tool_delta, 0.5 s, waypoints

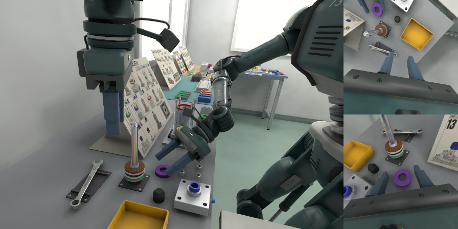R 4 330 466, -76 55 -35, -41 0 91, 64. L -85 139 308, -1 100 8, 8 8 -99, 35. Base. Camera 1143, 3 37 93, 100 -7 0

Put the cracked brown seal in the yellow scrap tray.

R477513404498499491504 L529485530550511452529 B500500500
